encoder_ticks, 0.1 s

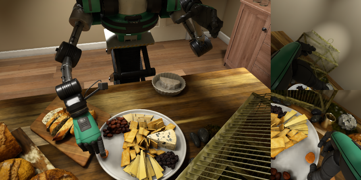R joints 65 25 -26 59 50 -67 1, 717 -240 65, -3 22 -98, 99 16 0, 30, tips 16 16 107, 16 78 108, 6 44 74, -10 40 66, -21 39 59. L joints 49 26 -18 132 10 -73 110, 574 107 406, 68 -72 -13, -73 -68 -7, 96, tips 15 12 123, 21 -106 124, 4 -106 125, -13 -107 122, -28 -104 102. Torso joints 186. Camera 1155 -220 653, -76 17 -63, 22 98 0
2785,2337,1747,2714,2611,1290,2061,30,16,16,107,16,78,108,6,44,74,-10,40,66,-21,39,59,2608,2340,1838,3548,2167,1213,3303,96,15,12,123,21,-106,124,4,-106,125,-13,-107,122,-28,-104,102,186

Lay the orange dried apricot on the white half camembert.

2778,2318,1742,2678,2608,1325,2041,30,15,16,107,16,78,107,6,44,74,-11,40,66,-21,39,60,2608,2340,1838,3548,2167,1212,3303,96,15,12,123,21,-106,124,4,-106,125,-13,-107,122,-28,-104,102,186
